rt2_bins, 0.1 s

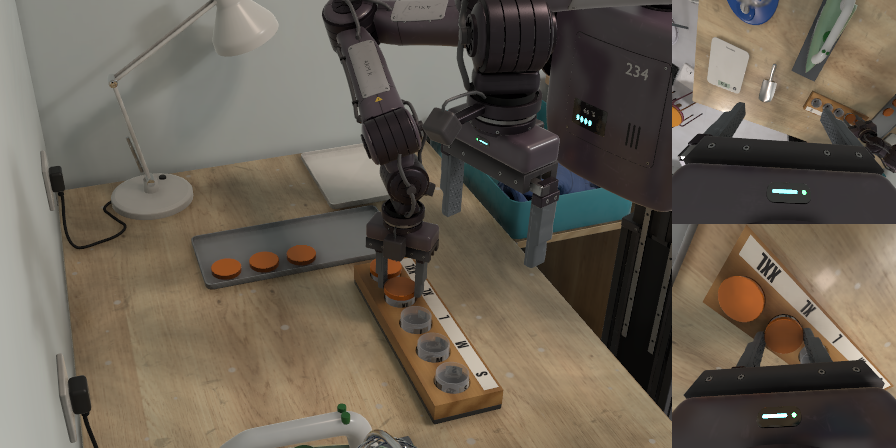R 336 -218 868, 0 0 -100, -48 88 0, 55. L 558 179 1269, 0 0 -100, 0 -100 0, 110. Base. Camera 1148 722 1774, -49 -68 -53, -81 59 -1

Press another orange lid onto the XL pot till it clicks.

0 128 128 128 128 128 128 148 128 128 128 128 128 128 0 128 128 128
